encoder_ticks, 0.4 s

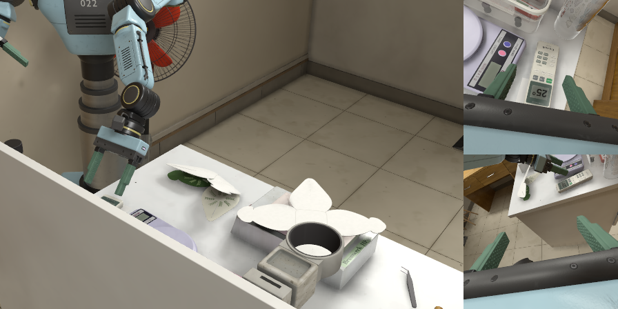R joints 29 23 7 126 -104 100 -3, 427 -183 238, 42 76 -50, 78 -58 -23, 110. L joints 101 -23 147 49 -87 -40 105, 707 58 91, 54 -42 -73, -57 -82 5, 75. Torso joints 183. Camera 1881 173 891, -84 12 -53, 12 99 4
2375,2312,2131,3480,865,3180,2017,110,3198,1785,3718,2608,1059,1595,3241,75,183

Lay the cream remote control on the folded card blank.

2374,2312,2131,3480,865,3180,2016,110,3145,1777,3710,2543,1029,1633,3261,75,183
